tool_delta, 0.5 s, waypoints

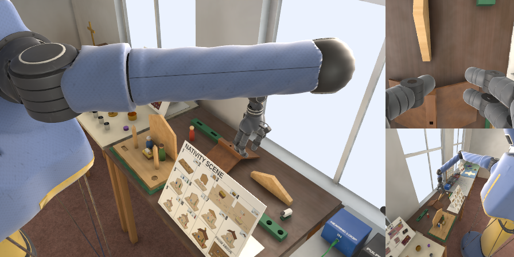R 225 849 995, -2 100 -1, -83 -2 -56, 37, tips 0 -30 177, 15 29 178, -15 29 178. Base. Camera 1048, 0 60 80, 100 1 0

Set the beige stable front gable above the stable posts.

R594434578503501492504t500498500i500502500m500501500 B500500500
